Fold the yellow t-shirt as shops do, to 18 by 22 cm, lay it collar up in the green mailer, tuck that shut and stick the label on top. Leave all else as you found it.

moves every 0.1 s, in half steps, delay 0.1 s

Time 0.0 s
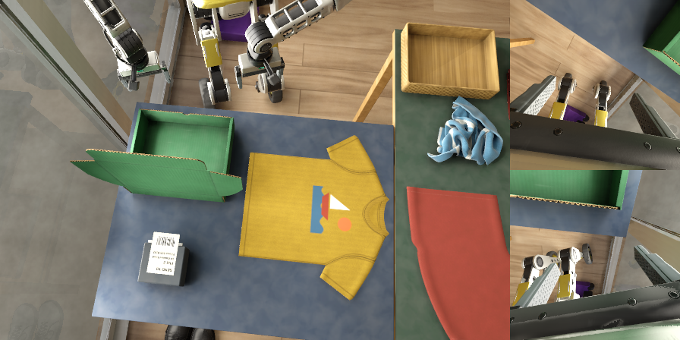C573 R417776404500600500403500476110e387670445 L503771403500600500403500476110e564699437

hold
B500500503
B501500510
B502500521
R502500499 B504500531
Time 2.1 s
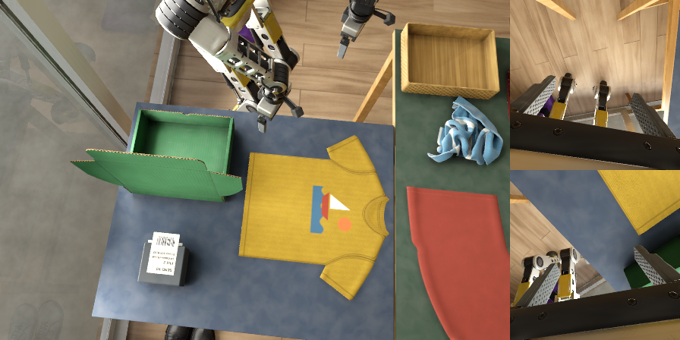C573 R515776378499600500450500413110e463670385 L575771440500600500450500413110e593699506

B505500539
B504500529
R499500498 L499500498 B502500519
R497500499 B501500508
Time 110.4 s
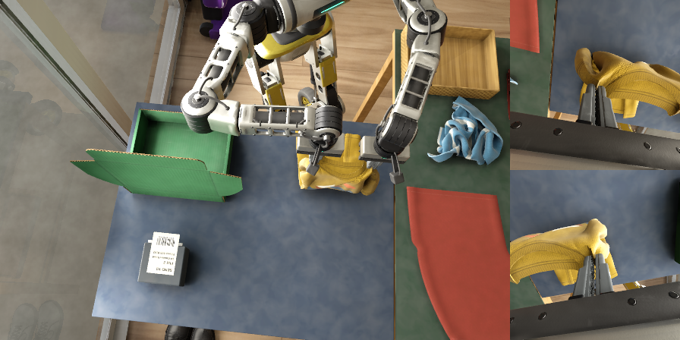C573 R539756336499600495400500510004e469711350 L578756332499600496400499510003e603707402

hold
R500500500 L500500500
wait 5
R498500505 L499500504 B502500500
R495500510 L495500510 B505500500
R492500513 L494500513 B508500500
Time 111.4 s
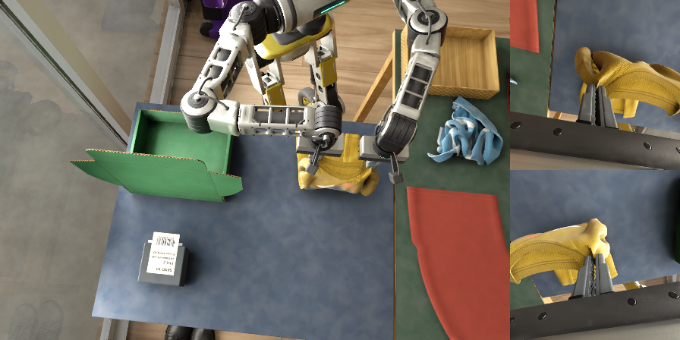C573 R539756336499600495400500510004e469711350 L578756332499600495400500510003e604707402

R489500517 L493500515 B510500500
R488500519 L488500521 B511500500
R487500524 L487500524 B513500500
R486500526 L486500526 B515500500
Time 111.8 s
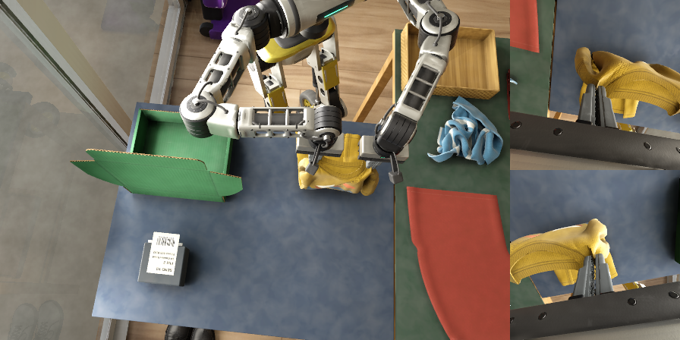C573 R539756336499600495400500510004e469711347 L578756332499600495400500510003e610705399

R484500527 L486500526 B516500500
R484500527 L486500526 B515500500
R484500527 L486498526 B515500500
R485500524 L485498524 B514500500
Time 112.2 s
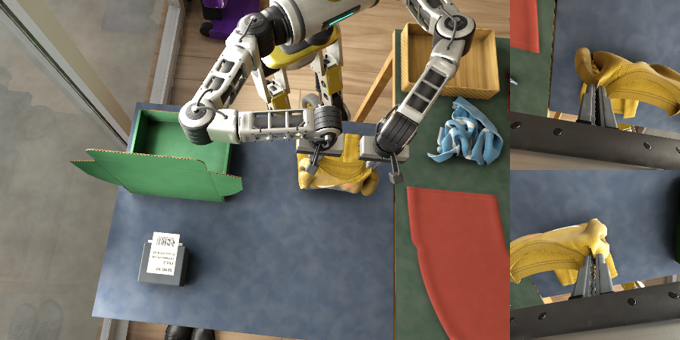C573 R539756336499600495400500510004e468712343 L578756332499600495400500510003e617703395

R488500521 L488500521 B513500500
R490500519 L490502519 B511500500
R491498516 L493500515 B509500500
R491500512 L494500513 B506500500
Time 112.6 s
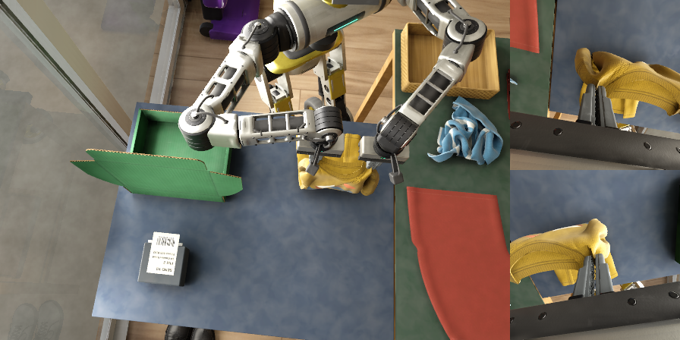C573 R539756335499600495400500510004e468712340 L578756332499600495400500510003e622702392

R496500506
R501500504 L501498504 B501500499
R505500502500498500500 L505498502500498500500 B501500495
R505500502 L508500504 B502500490
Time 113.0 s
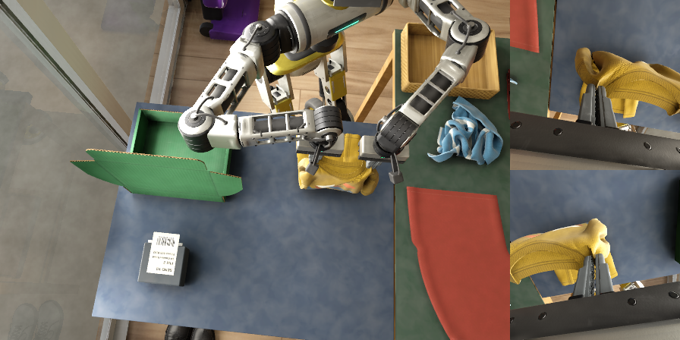C573 R539756336499600495400500510004e468712339 L578756332499600496400499510003e624701390

R505500502500498500500 L506502504500498500500 B502500487
R503500503500498500500 L506500506 B502500487
R505500502500498500500 L508500506500498500500 B502500490
R509500501500498500500 L510500505500496500500
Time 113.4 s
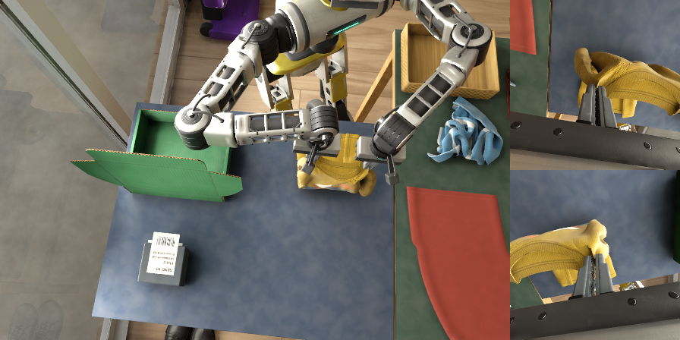C573 R537756336500600495401500512004e466712340 L576756331499600496401499512003e624701388

R513500500500496500500 L514500504 B501500499
R513500500 L515500505500496500500 B500500499
R511500500501498502500 L510500505 B500500496
R506500500501498502500 L508500504 B501500494
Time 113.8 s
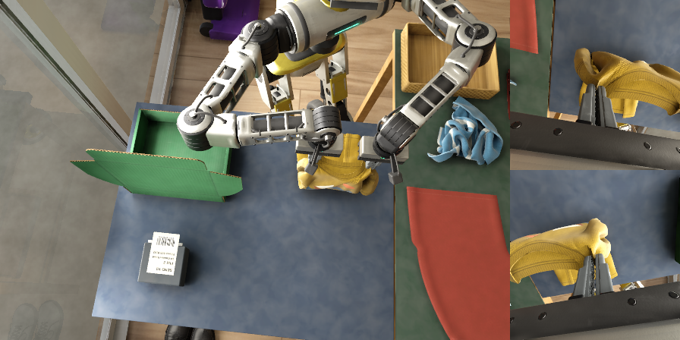C573 R539756336500600495401500510004e468712340 L577756332499600496401499510003e626701388

R504500501500498500500 L505500502500498500500 B502500493
R505500502500498500500 L508500504500496500500 B502500492
R508500504500498500500 L508500506 B501500490
R510500503500496500500 L511498507499496498500 B502500489
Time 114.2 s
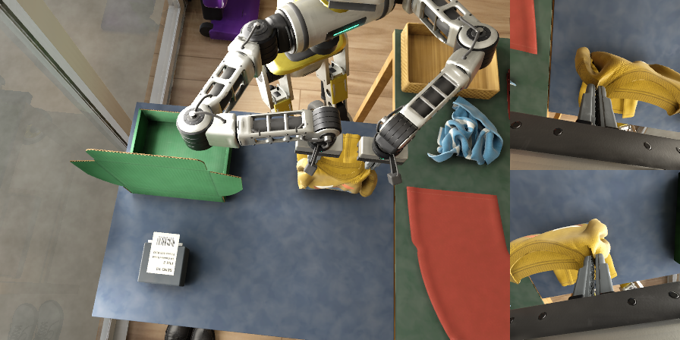C573 R538756336499600495401500511004e467711340 L577756331498600496401499511003e627701386

R511500502 L513500508 B502500488
R513500502500496500500 L516500509500496500500 B502500487
R514500504500496500500 L516500509500494500500 B502500486
R514500504500494500500e513490495 L517500511500494500500 B503500485
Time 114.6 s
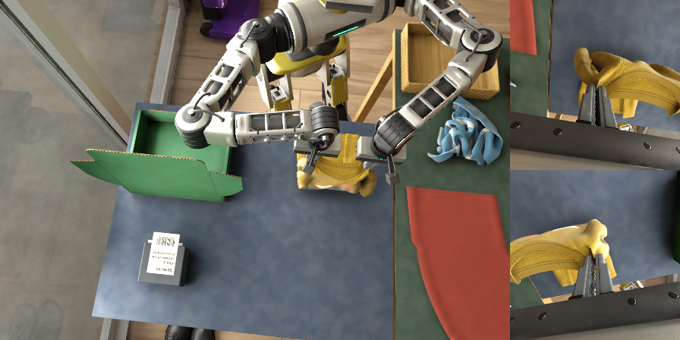C573 R537756336499600495401500511004e466711341 L576756331499600495401499512003e629700384

R516500503500494500500 L519500510502494499500 B503500484
R518500504500494500500 L520500510502494499500 B503500483
R520498503500494500500 L521500512500494500500 B503500482
R520500503500494500500 L524500513500494500500 B503500482
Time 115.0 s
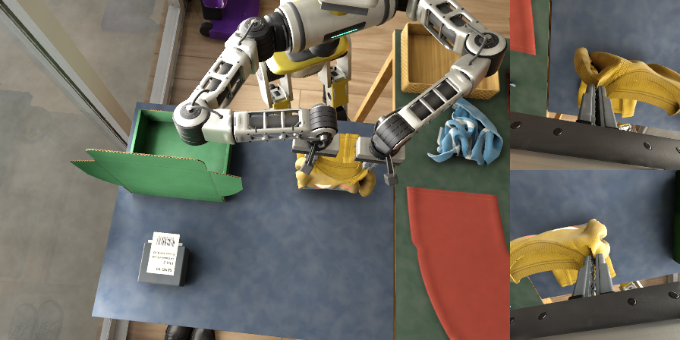C573 R537756336500600495401500512004e465710342 L575756331499600496401500513003e630700381

R522500503500494500500 L525500512500492500500 B503500482
R523500505500494500500 L524500513500492500500 B503500482
R523500505500494500500 L524500513500492500500e522490514 B503500482
R522500503500492500500 L525500512500492500500 B503500482
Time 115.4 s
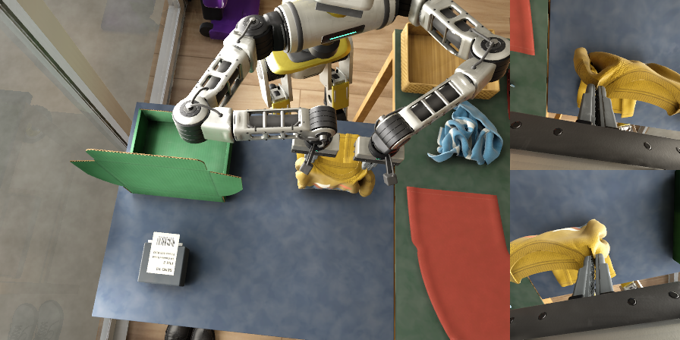C573 R536756336500600495401500513004e465709343 L575756331499600496401499513003e633699377

R522500503500492500500 L525498512500492500500 B503500483
R522500503500494500500 L525500512500492500500 B503500483
R522500503500494500500 L525500512500494500500 B503500483
R522500503500494500500 L524500513502494499500 B503500484
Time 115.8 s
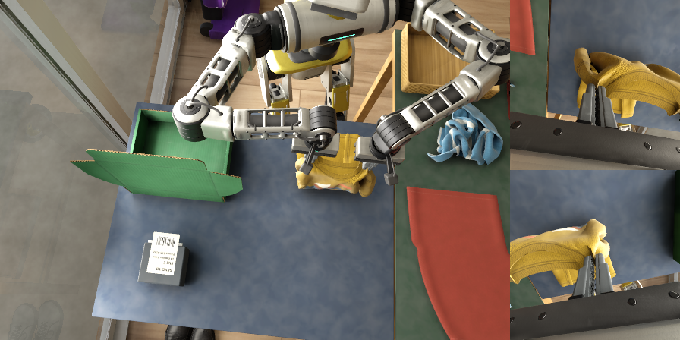C573 R537756336500600495401500512004e465709344 L575756331498600495401499512003e635698375

R520500503500494500500 L523500511502494499500 B503500485
R520500503501494502500 L521500512499492498500 B503500486
R520500502501494502500 L521500512499494498500 B502500487
R518500502500494500500 L520500510500494500500 B502500488
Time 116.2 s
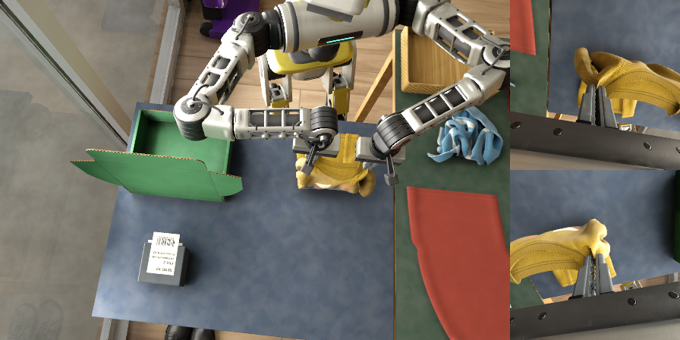C573 R537756336499600495401500512004e466708345 L575756331499600496401500512003e637698372

R516500503500494500500 L520500508500494500500 B502500489
R515500501500494500500 L517500507500494500500 B502500490
R515500499 L515500505500496500500 B501500492
R513498500498498501500 L513498506500496500500 B501500494
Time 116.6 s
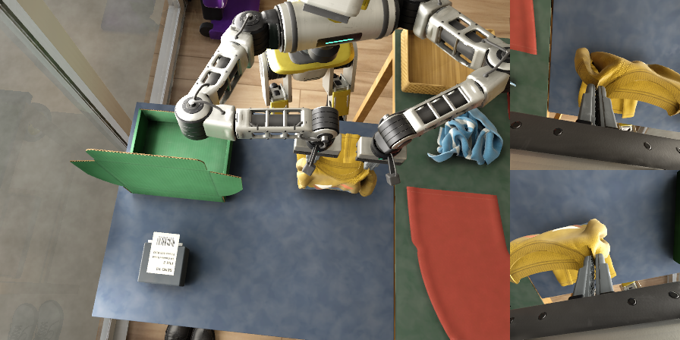C573 R538756336499600495401500511004e466708345 L576757331499600496401499511003e639697370

R511498502498496501500 L513498506500496500500 B501500495
R509500501 L510500505 B501500496
R506500500 L507502502500498500500
R504500499500498500500 L507500502
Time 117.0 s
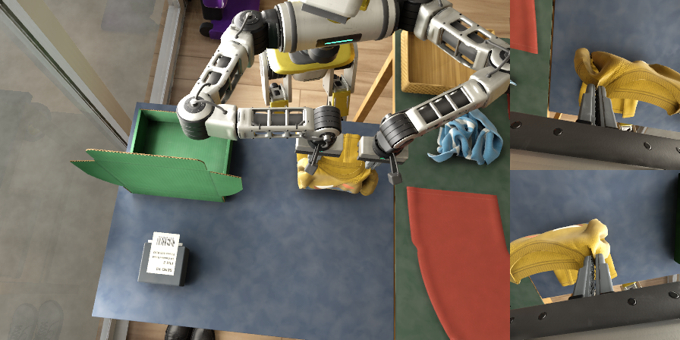C573 R539756335499600495401500510004e467708345 L577756331499600496401499511003e641697369

R504500501 L507500502500498500500
R504500501
L502500499
hold
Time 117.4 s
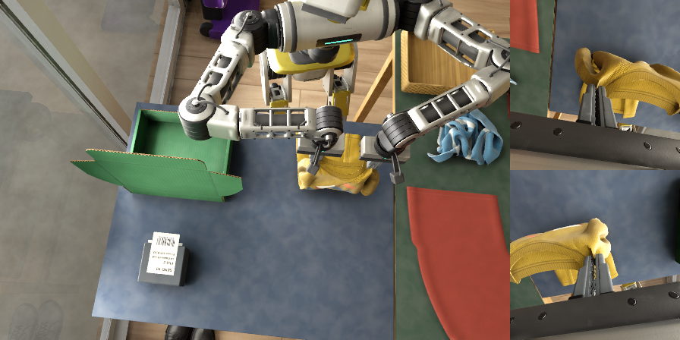C573 R540756335499600494400500509004e468708345 L578756332499600496400499510003e642698370

hold
R500500500
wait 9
R500500500 L500500500
hold
hold
hold
hold
R500500494502500499500 L500500494
R498500484504500499500 L501500485502500499500
R499500473506498500500 L502500474506498498500
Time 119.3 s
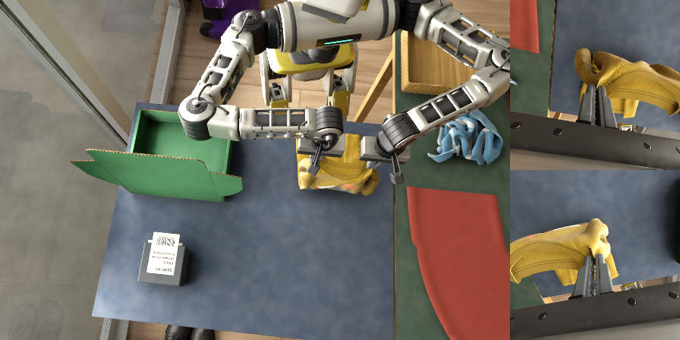C573 R540756335500600495400500509004e469708344 L578756331499600496400499510003e641698370

R498502465509498501500 L501500468506498500500
R500504458511498500500 L501502461506498500500
R501504455510498499500 L501504455508496497500
R501504453512498498500 L501504453508496497500
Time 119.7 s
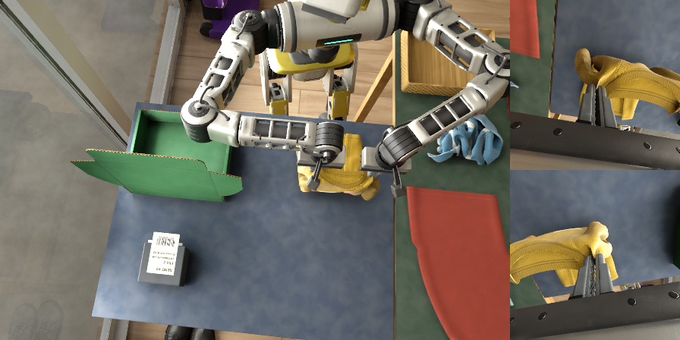C573 R540756328500600501400500508004e470709343 L578756325499600500400499509003e637699367

R500504451513498500500 L501504455508498497500
R501506453511498500500 L502504457506498500500
R503506454511498500500 L504506456506498500500
R501508455507498502500 L504506456502496499500
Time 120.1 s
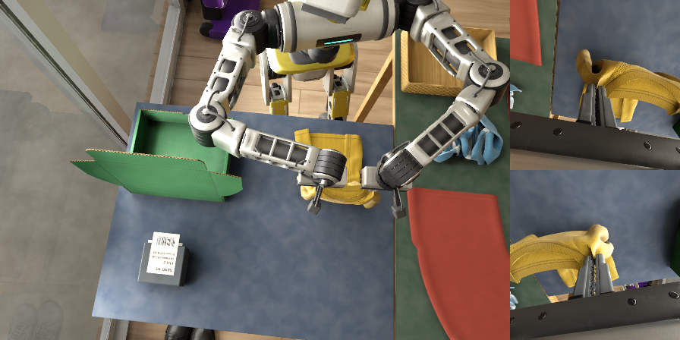C573 R540757318501599510400500506004e474712342 L578757315500600506400500507003e629702363

R501510455503498503500 L504510456497496499500
R501514455499498504500 L503514459493498498500
R503518454500498506500 L503518461491498499500
R504522456500498506500 L505522460491498499500
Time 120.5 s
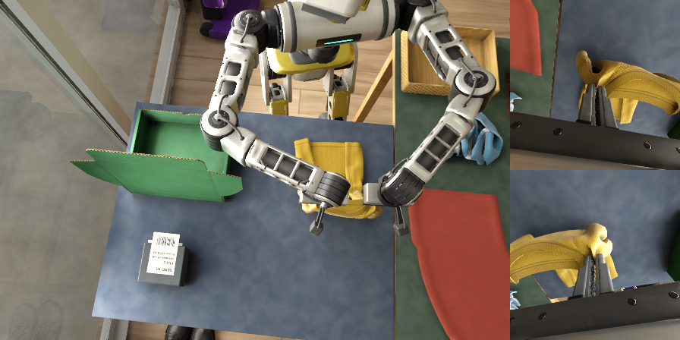C573 R540760308499599514400498505004e481713340 L579759306500600506400500505003e623705360

R504524456499498504500e537500496 L507524459492498501500
R504528458498498505500e540504494 L505528460492498501500
R504526458498498505500 L504528463492496501500
R503528461498498505500 L504528463491496499500
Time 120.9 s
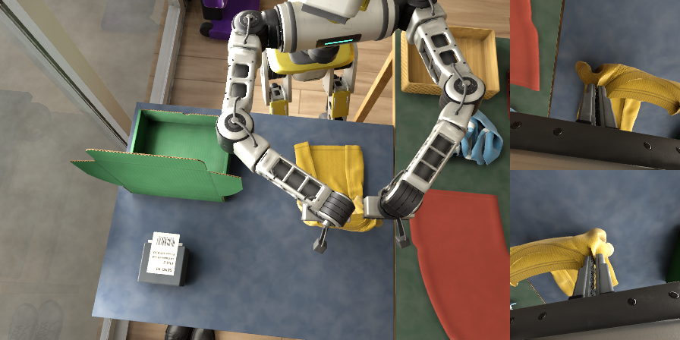C573 R541765299495599515400494503004e490714338 L580765298500600501400500504003e619709358

R504528463495498504500 L505528465489498500500
R505532465492498503500 L505530466489498500500
R505534465490496501500 L506532468489498500500
R503534465489496500500 L503534467487498500500
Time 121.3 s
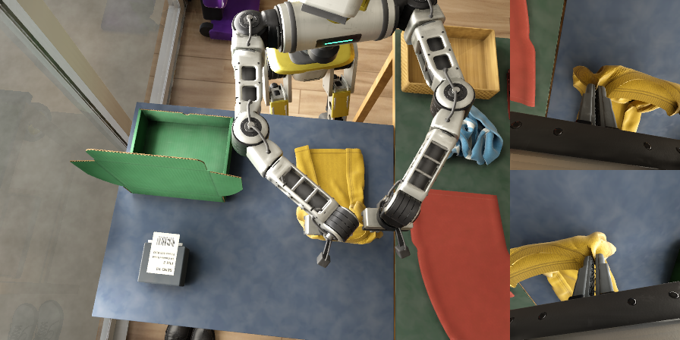C573 R542771291492599512400492502004e498718338 L581771290500600494400500502003e615713357

R503536467489498500500 L504536469487498500500
R504536469489498500500 L505536471487496500500
R504538469488496502500 L505538473489496500500
R503538471488496502500 L505538473489498500500
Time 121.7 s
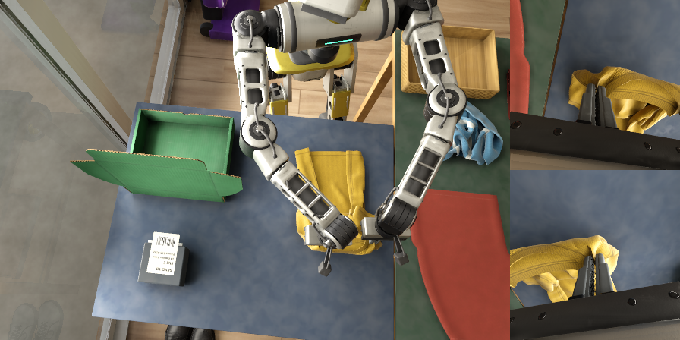C573 R543778284492600504400492500004e502721338 L582778284500599485400500500003e613718356

R503538473489498500500 L503540473489498500500
R501540472489498498500 L504538475487498500500
R503540473487498498500 L503540478487498500500
R502540474487498498500 L503540478487498500500
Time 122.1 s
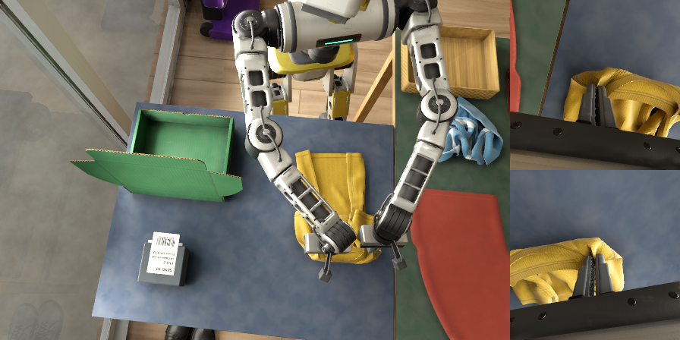C573 R544787278492600496400492498004e505726338 L582787278500597478400500499003e611723356

R502540476487498498500 L503542480489498500500
R501538478487498500500 L504538482489498500500
R502534482489498500500 L503532484491498499500
R500526487493498498500 L500524489493498498500
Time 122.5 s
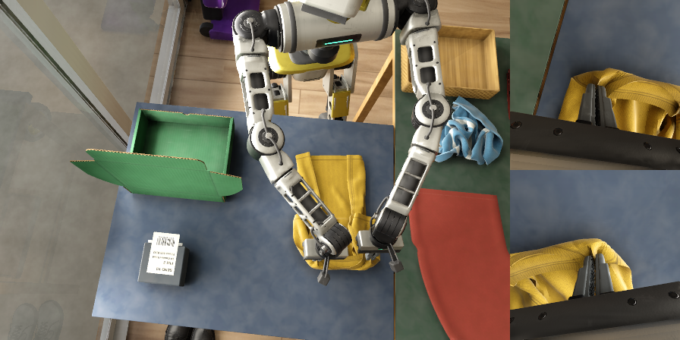C573 R544795273493599487400492498004e507730338 L583795274500595470400500498003e609729356

R499518492496498499500e503502501 L500518494494500500500
R501508496496500499500
hold
hold
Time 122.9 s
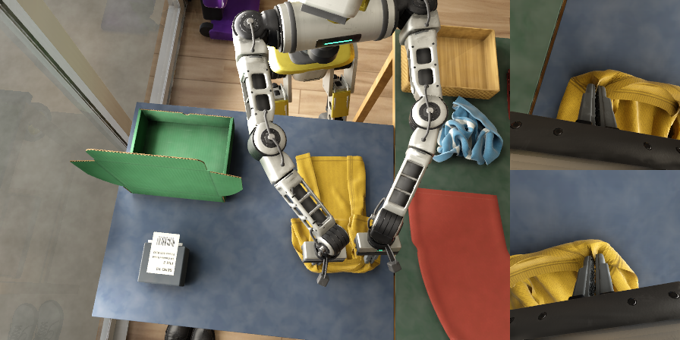C573 R544800271494598483400493497004e507732339 L583799272501594466400500497003e609731356

hold
hold
R499488496498500501529 L499490496499498498530
R497476492496500501533 L499478492497498499535
